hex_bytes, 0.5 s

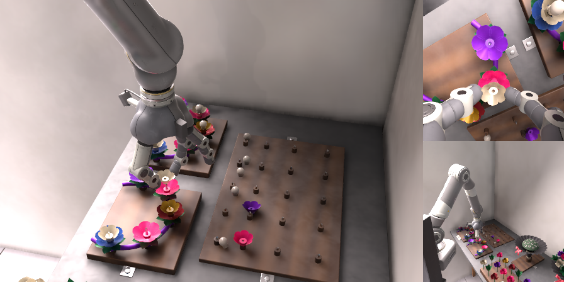R -93 670 770, 1 100 2, 69 -2 73, 30, tips 0 -28 176, 30 102 173, 0 25 178, -30 95 176. Base. Camera 1565, 0 61 79, 100 0 0

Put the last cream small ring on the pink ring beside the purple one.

808805888800800800E6A800800800800800800800800800800800800800800800
